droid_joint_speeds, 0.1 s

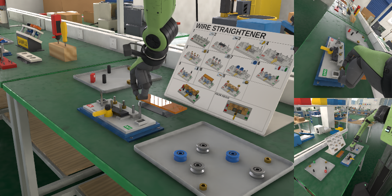R joints -64 63 87 17 45, 139 -461 101, -3 0 -100, 93 37 -3, 4, tips 18 33 107, 19 58 108, 6 45 63, -10 43 56. Torso joints 912. Base. Camera -706 -500 423, 94 2 -35, 2 -100 1

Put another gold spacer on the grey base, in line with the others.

[-0.01, 0.00, -0.01, 0.02, 0.00, 1.00, 0.000, 0.000, 0.000, 0.000, 0.000, 0.000, 0.000, 0.000, 0.000, 0.000, 0.000, 0.000, 0.000, 0.038, 0.001, 0.34]
